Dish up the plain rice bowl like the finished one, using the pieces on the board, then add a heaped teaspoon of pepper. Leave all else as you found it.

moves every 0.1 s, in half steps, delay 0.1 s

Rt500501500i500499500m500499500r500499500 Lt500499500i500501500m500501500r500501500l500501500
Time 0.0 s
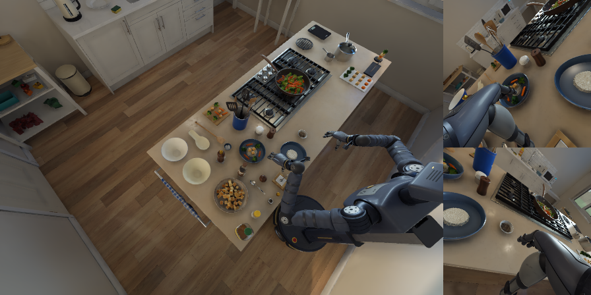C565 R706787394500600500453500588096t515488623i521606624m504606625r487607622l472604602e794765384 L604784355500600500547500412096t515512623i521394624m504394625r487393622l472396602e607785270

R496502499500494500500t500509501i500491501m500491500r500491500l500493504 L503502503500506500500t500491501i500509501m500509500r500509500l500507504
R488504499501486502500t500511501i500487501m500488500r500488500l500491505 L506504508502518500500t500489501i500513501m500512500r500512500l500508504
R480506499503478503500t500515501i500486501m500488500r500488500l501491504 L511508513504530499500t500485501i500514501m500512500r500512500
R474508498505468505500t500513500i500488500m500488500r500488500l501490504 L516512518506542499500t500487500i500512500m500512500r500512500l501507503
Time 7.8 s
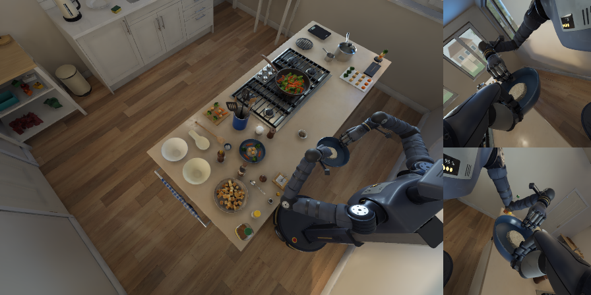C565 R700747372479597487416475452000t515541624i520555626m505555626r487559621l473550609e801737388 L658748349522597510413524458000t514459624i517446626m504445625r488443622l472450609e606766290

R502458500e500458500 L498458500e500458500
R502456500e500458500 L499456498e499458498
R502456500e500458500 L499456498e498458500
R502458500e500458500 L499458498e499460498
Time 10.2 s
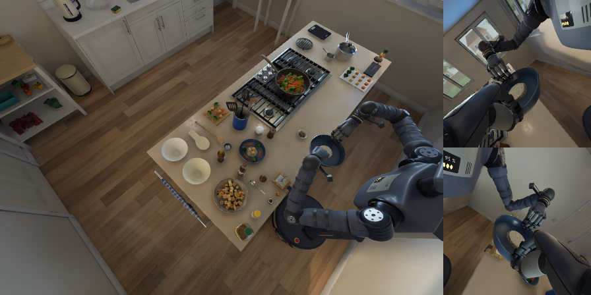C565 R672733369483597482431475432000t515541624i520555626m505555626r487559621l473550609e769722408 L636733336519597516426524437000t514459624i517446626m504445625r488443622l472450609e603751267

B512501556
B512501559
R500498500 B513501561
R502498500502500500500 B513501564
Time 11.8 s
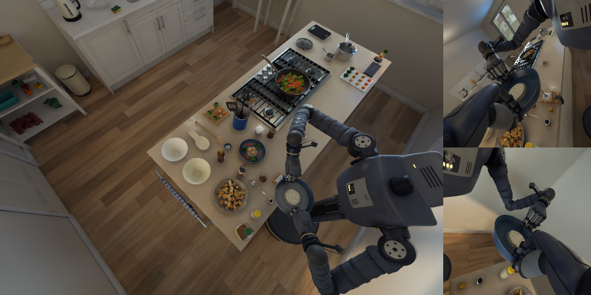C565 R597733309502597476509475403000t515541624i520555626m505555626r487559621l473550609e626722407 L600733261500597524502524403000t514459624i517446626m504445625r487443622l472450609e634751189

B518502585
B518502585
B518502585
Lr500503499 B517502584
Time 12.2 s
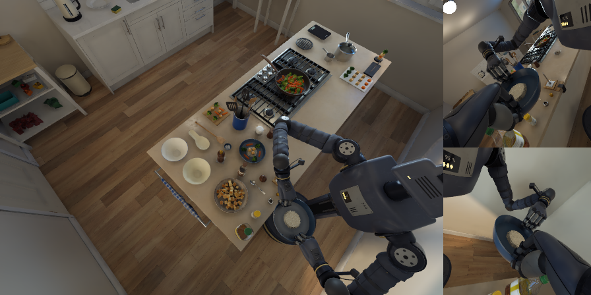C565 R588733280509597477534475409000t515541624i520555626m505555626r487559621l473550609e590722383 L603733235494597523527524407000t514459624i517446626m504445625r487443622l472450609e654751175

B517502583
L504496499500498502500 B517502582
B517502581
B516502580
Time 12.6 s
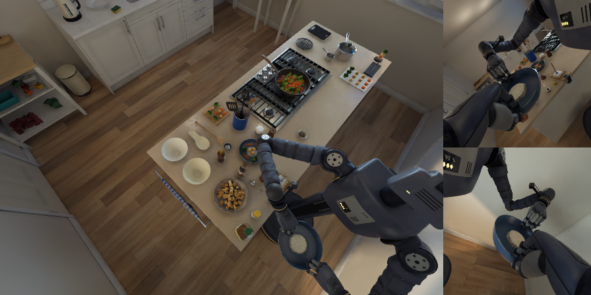C565 R586733248515597481558475423000t515541624i520555626m505555626r487559621l473550609e562722352 L614733209487597521552525419000t514459624i517446626m504445625r487443622l472450609e678752166

B516502578
B515502575
B515502573
B514502571
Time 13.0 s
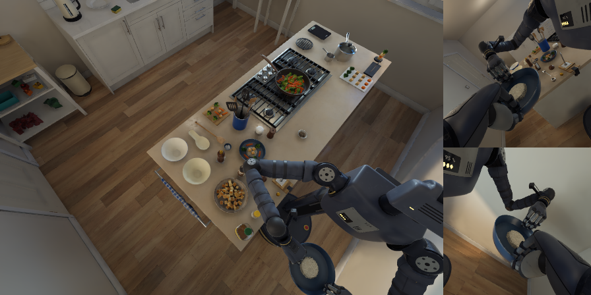C565 R591733225519597484573475436000t515541624i520555626m505555626r487559621l473550609e544722317 L626733193483597517568525431000t514459624i517446626m504445625r487443622l472450609e700752164

B514502568
B513502565
B513502562
B512502559
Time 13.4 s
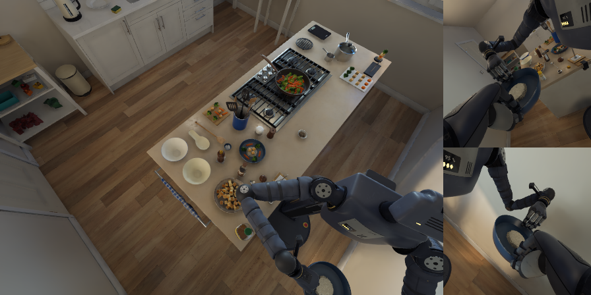C565 R601733204521597488584475452000t515541624i520555626m505555626r487559621l473550609e536722285 L642733179479597513581525446000t514459624i517446626m504445625r487443622l472450609e720752167

L502496500 B511502556
B510502552
R499496504 B510502549
B509502545
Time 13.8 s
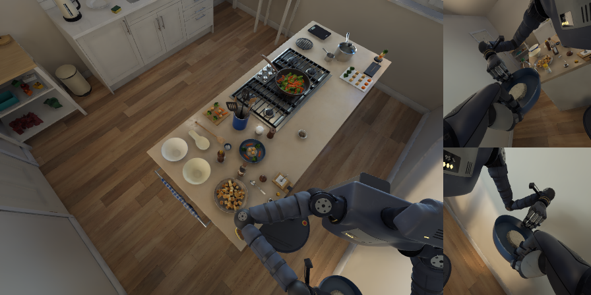C565 R611733189523597492591476467000t515541624i520555626m505555626r487559621l473550609e534722258 L656733171477597510588525460000t514459624i517446626m504445625r487443622l472450609e735752171

B508502540
L500496500 B507502536
B506502533
B505502529
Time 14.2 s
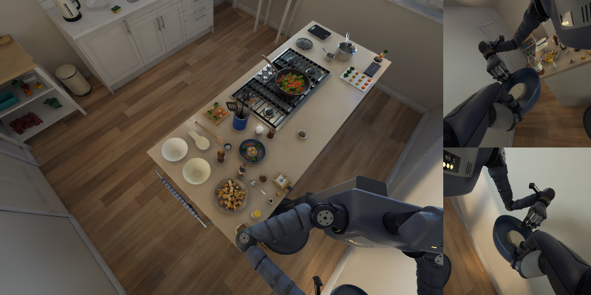C565 R619733180524597494594476477000t515541624i520555626m505555626r487559621l473550609e535722239 L666733167477597507592525470000t514460624i517447626m504445625r487443622l472450609e744752176

R497496503 B505502525
Rt503521490 B504502520
R498498501 B503502515
B502502511
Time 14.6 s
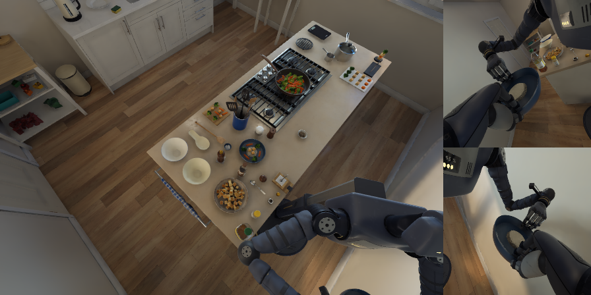C565 R624733175524597496595476483000t515541624i520555626m505555626r487559621l473550609e537722229 L671733165476597506594525476000t514459624i517446626m504445625r487443622l472450609e749752179

R495498503 L500496502 B501502508
L500496502500500500500
Lt506477490
hold
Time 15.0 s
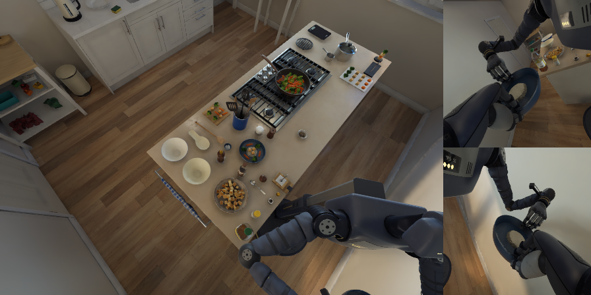C565 R625733175524597496596475484000t515541624i520555626m505555626r487559621l473550609e537722228 L672733165476597506594525477000t514459624i517446626m504445625r487443622l472450609e750752180

hold
hold
hold
hold
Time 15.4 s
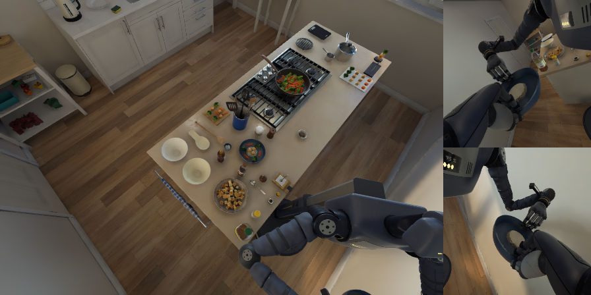C565 R625733175524597496596475484000t515541624i520555626m505555626r487559621l473550609e537722228 L672733165476597506594525477000t514459624i517446626m504445625r487443622l472450609e750752180

B500500500
B502500498
B506500495
B511500489
B515500481
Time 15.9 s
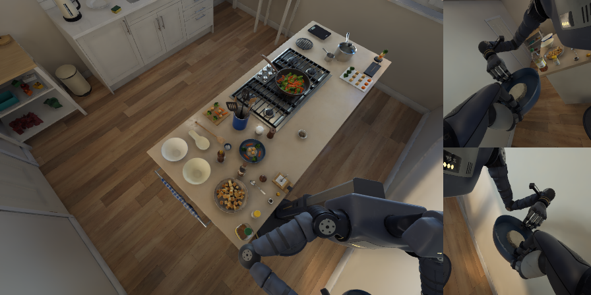C565 R625733174524597496596475484000t515541624i520555626m505555626r487559621l473550609e537722226 L672733165476597506594525477000t514459624i517446626m504445625r487443622l472450609e749752177

B519499474
B523499469
R494498501500502500500 B527499465
Rt502521491 B531498460
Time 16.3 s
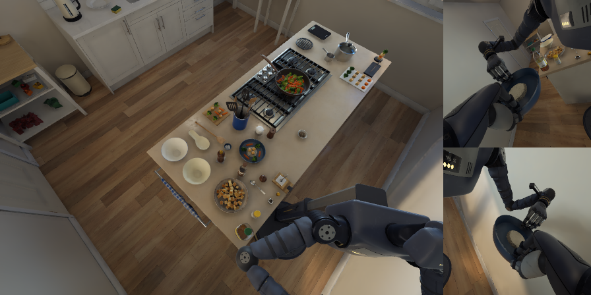C565 R618733167524597495595475479000t515541624i520555626m505555626r487559621l473550609e532722225 L665733155476597507593525472000t514459624i517446626m504445625r487443622l472450609e742752163

L500498498 B535498454
B538497452
B542497449
B546496447
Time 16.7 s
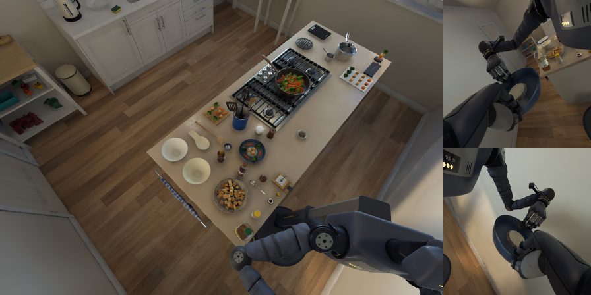C565 R603733159523597492591476468000t515540624i520554626m505555626r487559621l473550609e524722227 L648733141477597510589525461000t514459624i517446626m504445625r487443622l472450609e724752139

B549496446
R496498501 B552495444
B555495443
B558495442
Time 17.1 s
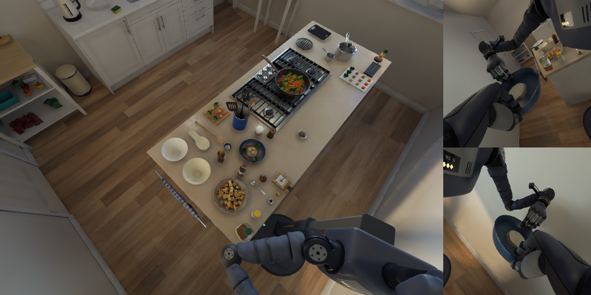C565 R581733150521597488585476453000t515540624i520554626m505555626r487559621l473550609e514722230 L622733125479597514581525447000t514459624i517446626m504445625r487443622l472450609e696752109

B560495441
B563494439
B565494438
B567494438
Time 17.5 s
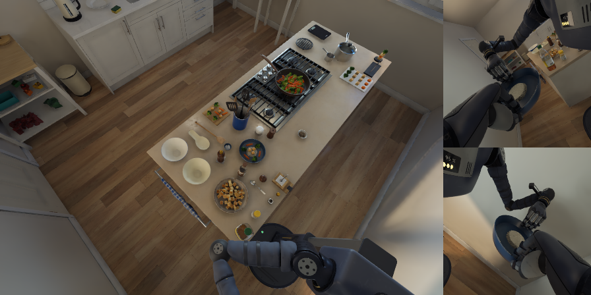C565 R552733143519597484574476437000t515540624i520554626m505555626r487559621l473550609e502722235 L588733111482597517569525432000t514459624i517446626m504445625r487443622l472450609e657752081

B568494436
B569494434
B570494433
B572494432
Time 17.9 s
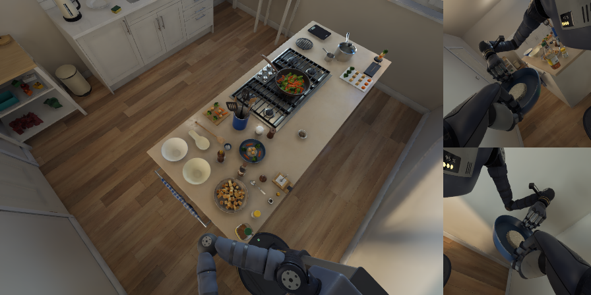C565 R520733141515597481559476423000t515540624i520554626m505555626r487559621l473550609e489722242 L548733103486597521554525419000t514459624i517446626m504445625r487443622l472450609e608752059

B573494432
L498496501t505478490 B573494432
B572494432
B572495432
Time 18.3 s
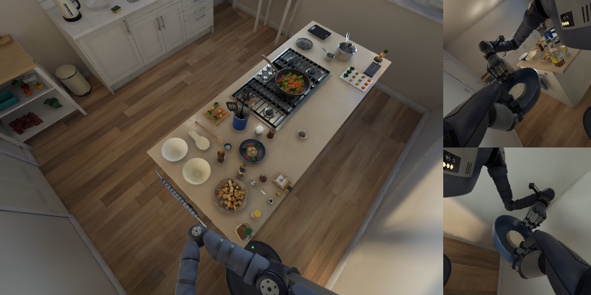C565 R481733149510597478538476411000t515540624i520554626m505555626r487559621l473550609e479722253 L498733104492597524531525408000t514459624i517446626m504445625r487443622l472450609e552752047

B572495433
B572495433
B571495433
B569495435
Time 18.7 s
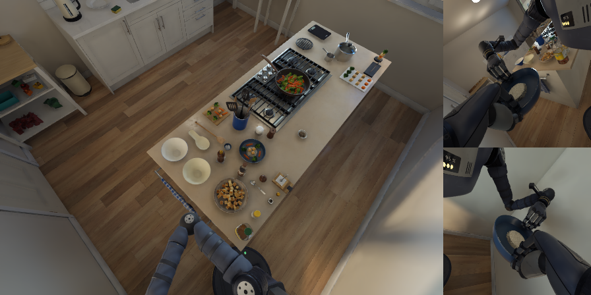C565 R454733161505597476519476405000t515540624i520554626m505555626r487559621l473550609e470722265 L462733114497597525513525404000t514459624i517446626m504445625r487443622l472450609e497752048

B568496437
B567496439
B565496439
Rt503520491m500493496 B563496440
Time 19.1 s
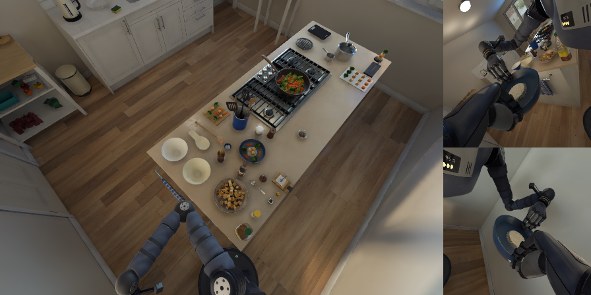C565 R427733181500597476499476403000t515540624i520554626m505555626r487559621l473550609e466722278 L425733133502597525492525403000t514459624i517446626m504445625r487443622l472450609e446752061

B561497444
B559497446
B556498448
B553498450
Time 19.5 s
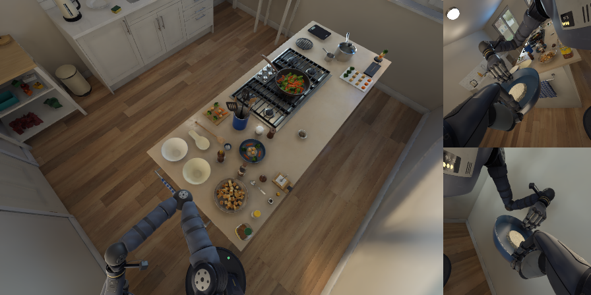C565 R407733202495597476481476405000t515540624i520554626m504555625r487559621l473550609e463722290 L396733155507597524474525407000t514459624i517446626m504445625r487443622l472450609e404752080

L503496497 B550498452
B547498454
B544499459
B540499463
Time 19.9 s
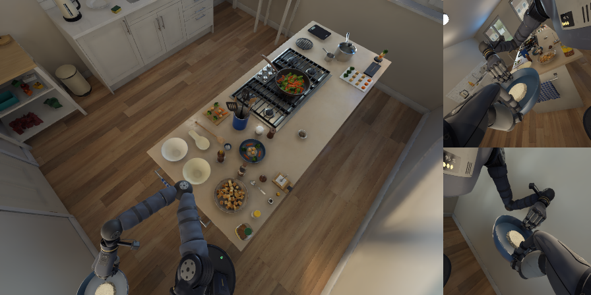C565 R393733224491597477465475409000t515540624i520554626m504555625r487559621l473550609e463722300 L374733180511597522459525412000t514459624i517446626m504445625r487443622l472450609e374752101

B536499465
B533499467
B530499472
B525500477
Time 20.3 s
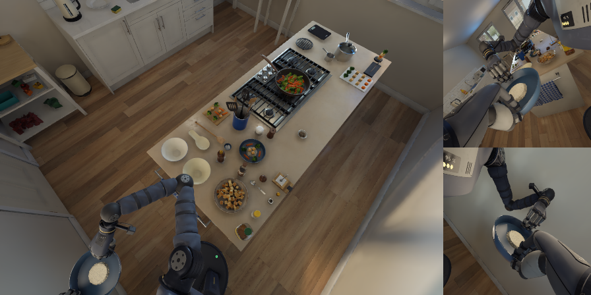C565 R387733237489597478457475413000t515540624i520554626m504555625r487559621l473550609e464722307 L364733195513597521451525416000t514459624i517446626m504445625r487443622l472450609e354752118

L501496496 B521500481
R503496497 B517500483
B513500486
B509500490
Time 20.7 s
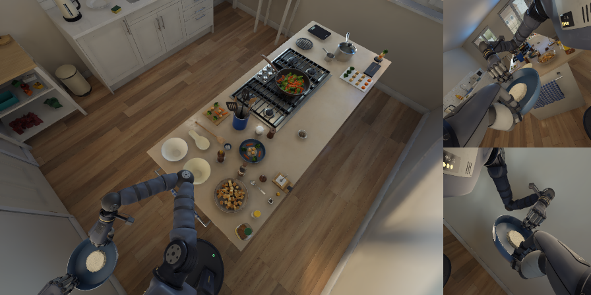C565 R383733246488597478452475416000t515540624i520554626m504555625r487559621l473550609e464722311 L358733205514597520446525419000t514459624i517446626m504445625r487443622l472450609e345752127

hold
hold
hold
hold
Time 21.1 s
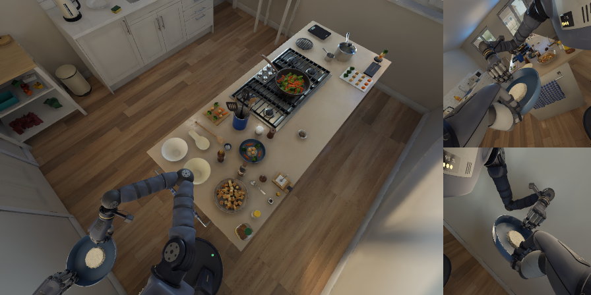C565 R383733247488597479451475416000t515540624i520554626m504555625r487559621l473550609e464722311 L357733207514597520446525420000t514459624i517446626m504445625r487443622l472450609e344752128

hold
hold
hold
L499496498
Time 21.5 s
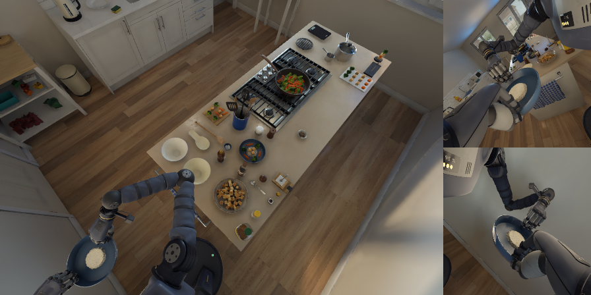C565 R383733247488597479451475416000t515540624i520554626m504555625r487559621l473550609e464722311 L357733207514597520445525420000t514459624i517446626m504445625r487443622l472450609e344752129

hold
hold
hold
R500500500 L500500500500500500500 B501500500
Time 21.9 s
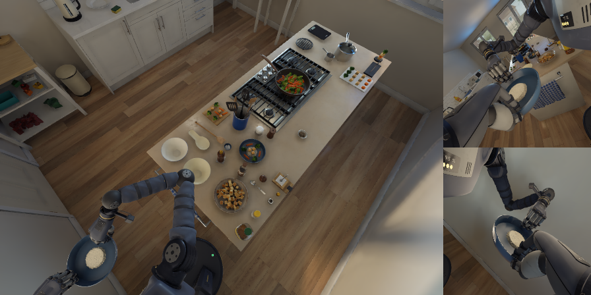C565 R383733247488597479451475416000t515540624i520554626m504555625r487559621l473550609e464722311 L358733206514597520445525420000t514459624i517446626m504445625r487443622l472450609e344752129

B504500499
L500498500l501501500 B508500498
B512500497
B516500496
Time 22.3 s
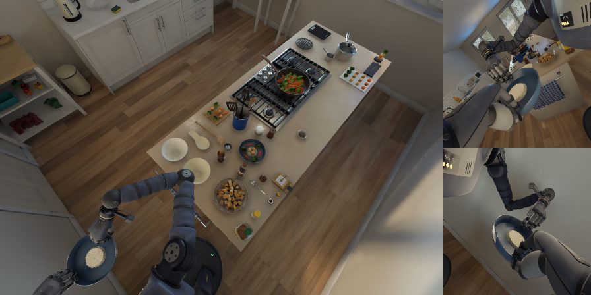C565 R382733248487597479450476417000t515540624i520554626m504555625r487559621l473550609e462722313 L356733208514597520445525421000t514460624i517447626m504445625r487443622l473450609e341752131

B521500495
Ll499499500 B525500494
B529500494
B532500493
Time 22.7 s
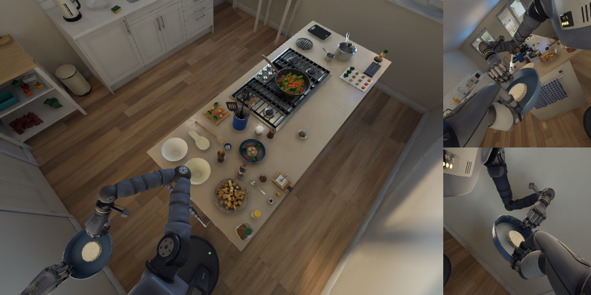C565 R374733256487597479449476418000t515540624i520554626m504554625r487559621l473550609e456722318 L347733217515597520443525422000t514460624i517447626m504445625r487443622l473450609e331752139

B536500491
Rt503521492m500494498 B540500489
B543500487
Lt506478491l499500500 B546499486
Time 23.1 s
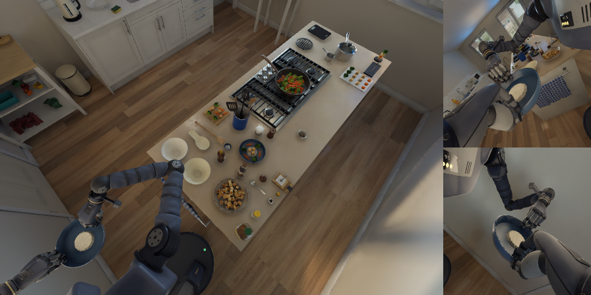C565 R364733266486597480446476419000t515540624i520554626m504554625r487559621l473550609e446722327 L336733227515597520441525423000t514460624i517447626m504445625r487443622l472450609e316752153

Ll501500500 B550499485
B553499486
B556499486
B558499484
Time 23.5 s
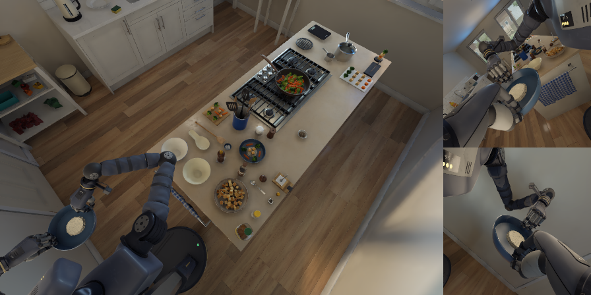C565 R347733285485597480442476422000t515540624i520554626m504554626r487559621l473550609e434722340 L318733248516597519437525427000t514460624i517447626m504445625r487443622l473450609e296752172

B561499484
B563499483
B565499482
Lt506477490m500505498l499500500 B567499481
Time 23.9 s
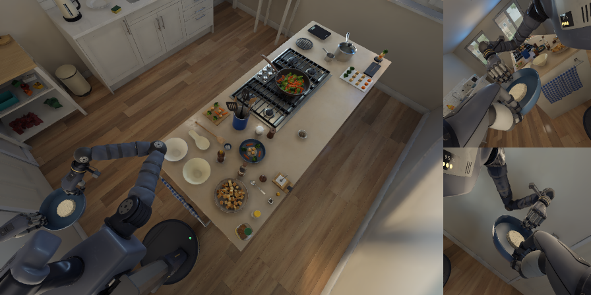C565 R330733306484597481438476425000t515540624i520554626m504554626r487559621l473550609e420722356 L299733270517597518433525430000t514460624i517447626m504445625r487443622l473450609e273752196

B569499481
B570499480
R502498500 B571499480
B572499480
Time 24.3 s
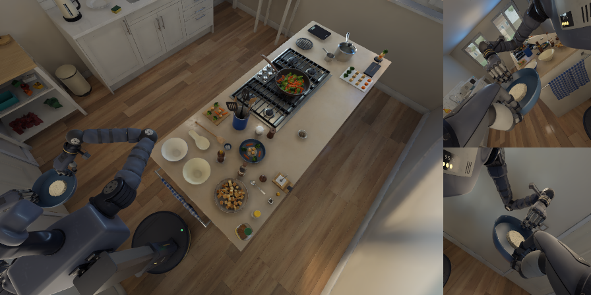C565 R315733327483597482434476429000t515540624i520554626m504554626r487559621l473550609e406722375 L281733293518597517430525434000t514460624i517447626m504445625r487443622l472450609e249752224

B573499479
B573498479
B573498479
B573498481
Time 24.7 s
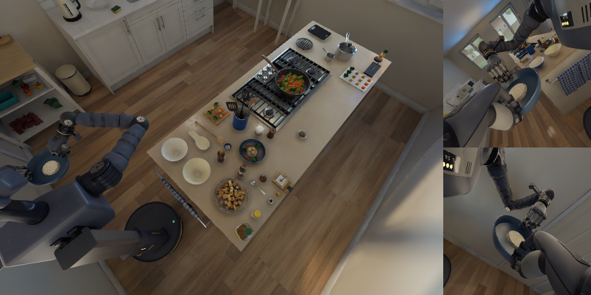C565 R298733354482597483430476433000t515540624i520554626m504554626r487559621l473550609e392722396 L263733322519597516425525438000t514460624i517447626m504445625r487443622l472450609e225752255

B573499481
B572499481
B572498480
B571498479
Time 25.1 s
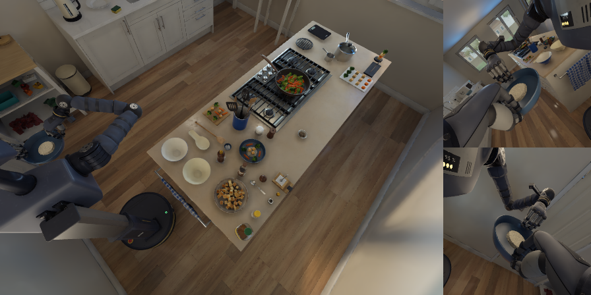C565 R283733381481597484426476437000t515540624i520554626m504555626r487559621l473550609e379722417 L245733351520597515422525443000t514460624i517447626m504445625r487443622l472450609e204752287

B569499482
B567499483
B566499481
B565499481
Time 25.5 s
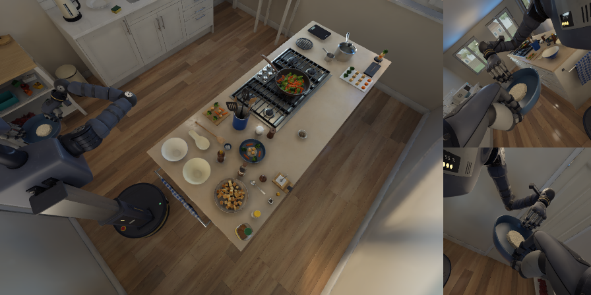C565 R270733408480597485422475442000t515540624i520554626m504555626r487559621l473550609e369722438 L231733381521597513418525448000t514460624i517447626m504445625r487443622l472450609e187752318

B562499483
R502498500 B560499483
B557499484
B554499485
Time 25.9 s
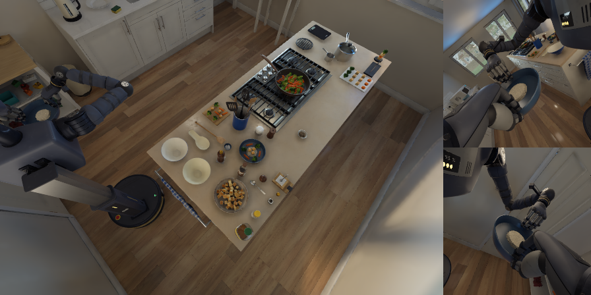C565 R260733433480597486419476446000t515540624i520554626m504555626r487559621l473550609e360722457 L220733407522597512416525452000t514460624i517447626m504445625r487443622l472450609e172752346

B551499486
B549499487
B545499489
B542499490
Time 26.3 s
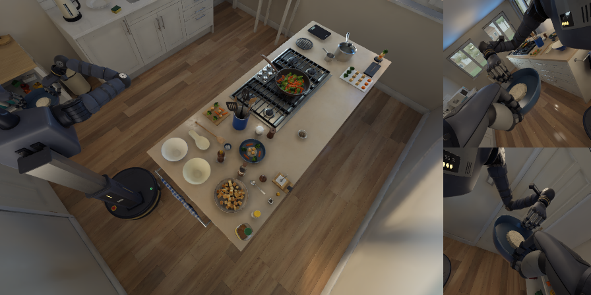C565 R253733453479597487417476450000t515540624i520554626m504554626r487559621l473550609e354722472 L212733429522597511414525456000t514460624i517447626m504445625r487443622l472450609e162752370

B538499490
B534499491
B530500493
B527500494
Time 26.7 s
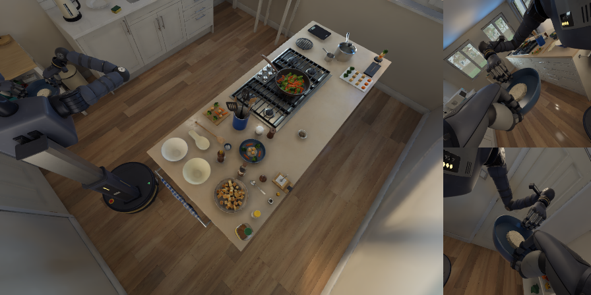C565 R249733468479597488415475453000t515540624i520554626m504554626r487559621l473550609e350722484 L206733446523597510412525459000t514460624i517447626m504445625r487443622l472450609e155752387

B523500494
B519500494
B515500496
B510500496
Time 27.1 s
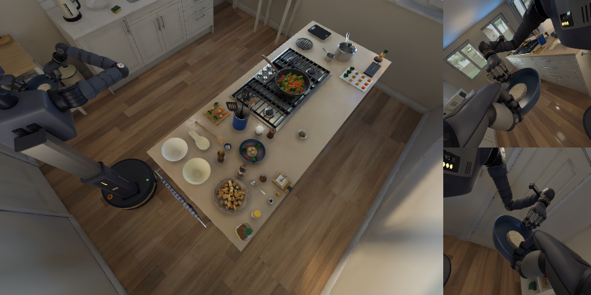C565 R246733477479597488415476454000t515540624i520554626m504554626r487559621l473550609e348722490 L203733456523597510412525460000t514460624i517447626m504445625r487443622l472450609e151752396

B506500497
hold
hold
hold
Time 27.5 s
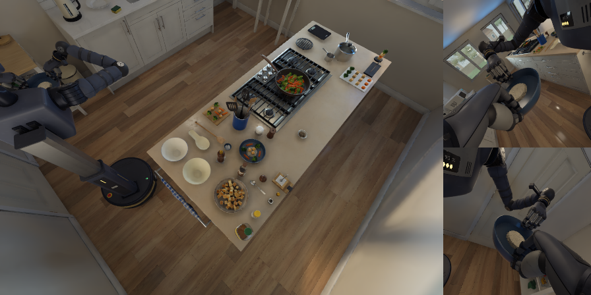C565 R245733479478597488415475454000t515540624i520554626m504554626r487559621l473550609e348722491 L202733458523597510412525460000t514460624i517447626m504445625r487443622l472450609e150752398

hold
hold
hold
hold
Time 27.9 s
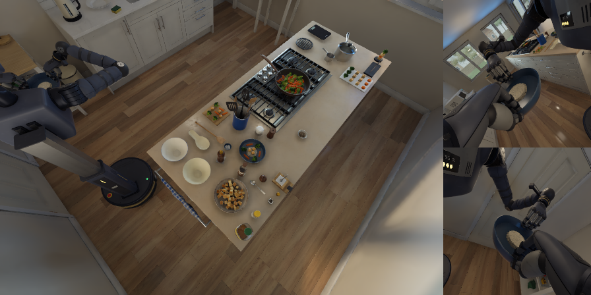C565 R245733479478597488415475454000t515540624i520554626m504554626r487559621l473550609e348722491 L203733458523597510412525461000t514460624i517447626m504445625r487443622l472450609e150752398

hold
R500500498 L500500498
B502500498
B505500496
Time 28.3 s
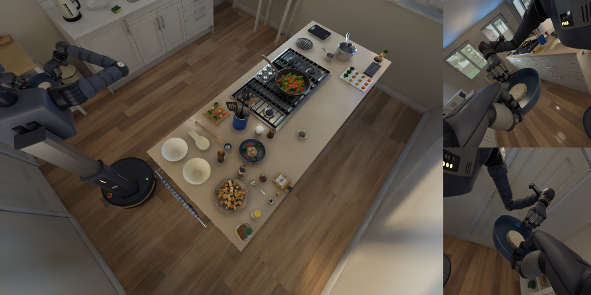C565 R246733479478597489414476454000t515540624i520554626m504554626r487559621l473550609e348722491 L203733458523597510411525461000t514460624i517447626m504445625r487443622l472450609e150752399

B508500493
B511500490
L500496502 B515500487
R502496500 B518500484
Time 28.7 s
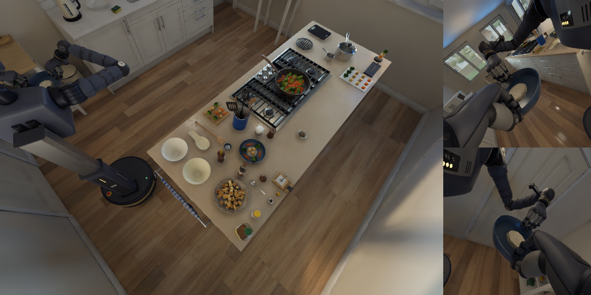C565 R247733485478597489413476458000t515540624i520554626m504554626r487559621l473550609e349722493 L203733465523597509410525464000t514460624i517447626m504445625r487443622l472450609e149752407

B521500481
B524500478
B527499476
Rt503522491m500494496r500499500 B530499473
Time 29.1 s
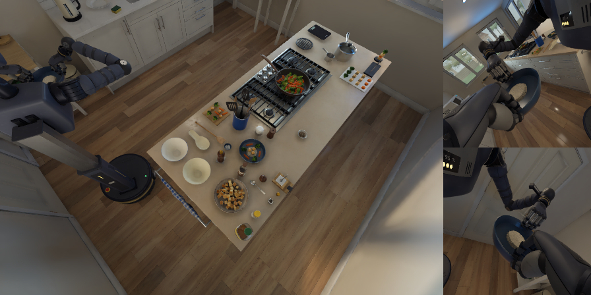C565 R249733494477597491410476463000t515540624i520554626m504554626r487559621l473550609e353722497 L205733478524597508408525470000t514460624i517447626m504445625r487443622l472450609e147752424

B533499471
B536499468
B539499465
B541499462
